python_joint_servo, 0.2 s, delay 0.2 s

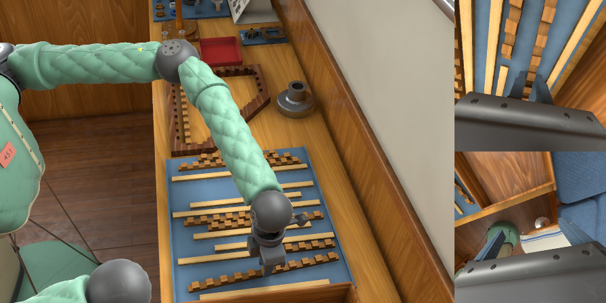R joints 7 106 8 111 110 -97 23, 567 -609 1074, 0 0 -100, 0 -100 0, 110. L joints 102 -8 -104 64 108 -81 81, 812 -322 879, 0 0 -100, 22 -98 0, 23. Torso joints 510. Base. Camera 706 -942 1871, 2 71 -70, 100 -2 0
right.servo_j([0.117, 1.847, 0.132, 1.946, 1.914, -1.692, 0.398])
right.gripper.move(0.110)
left.servo_j([1.778, -0.135, -1.821, 1.115, 1.878, -1.409, 1.419])
left.gripper.move(0.023)
torso.move(0.510)
base.move(0.000, 0.000, 0.000)

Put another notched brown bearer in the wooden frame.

right.servo_j([0.119, 1.847, 0.133, 1.946, 1.915, -1.694, 0.398])
left.servo_j([1.773, -0.137, -1.843, 1.117, 1.882, -1.388, 1.418])
